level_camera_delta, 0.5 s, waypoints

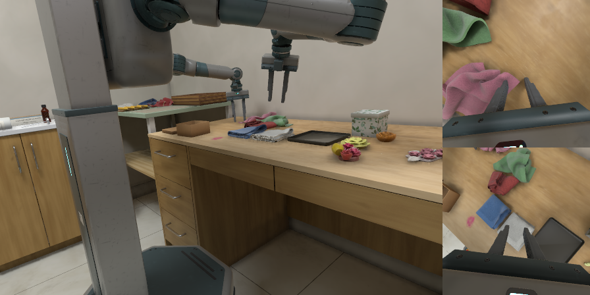R 214 72 1063, -6 94 34, 93 18 -33, 40. L 92 208 1551, 3 100 0, -100 3 -1, 45. Base. Camera 962, -2 23 97, 100 9 0

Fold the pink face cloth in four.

L500504500500500500500 B500500500
